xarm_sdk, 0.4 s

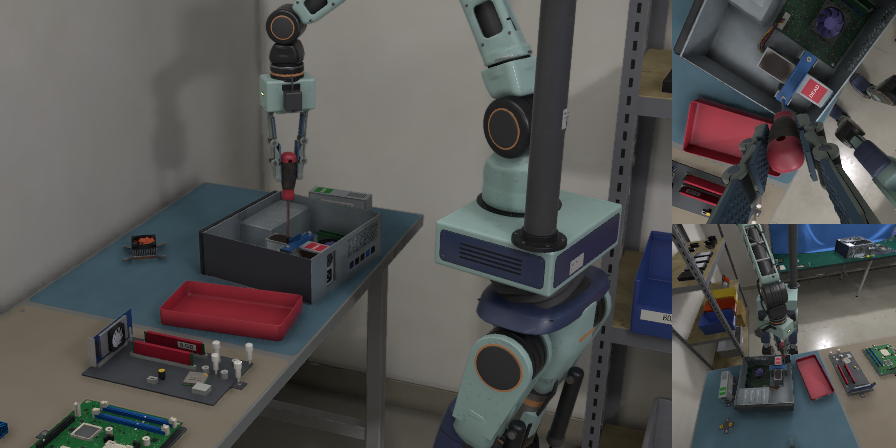R 475 108 263, 0 1 -100, -58 -81 -1, 29. Base. Camera -775 1574 945, 56 -73 -38, -79 -61 0
arm.set_servo_cartesian([474.9, 108.0, 263.1, -179.4, 0.2, -35.4])
arm.set_gripper_position(176)
base.move(0.0, 0.0, 0.0)

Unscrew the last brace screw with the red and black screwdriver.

arm.set_servo_cartesian([474.2, 107.7, 264.9, -180.0, 0.5, -88.0])
arm.set_gripper_position(119)
base.move(-0.1, 0.0, 0.0)
